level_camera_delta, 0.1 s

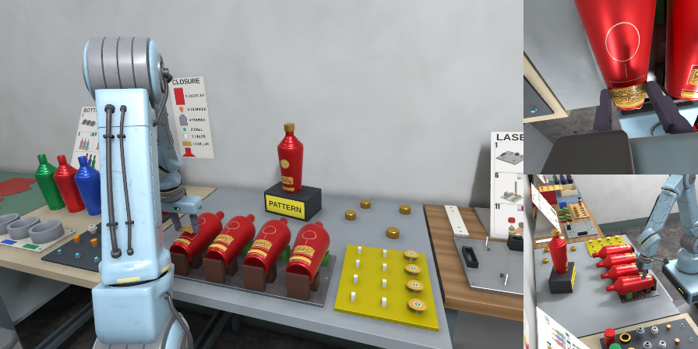R -251 397 745, 5 100 8, 94 -1 -35, 45. Base. Camera 500, -3 34 94, 100 8 0

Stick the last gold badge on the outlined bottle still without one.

R500510498500499500491 B500500500
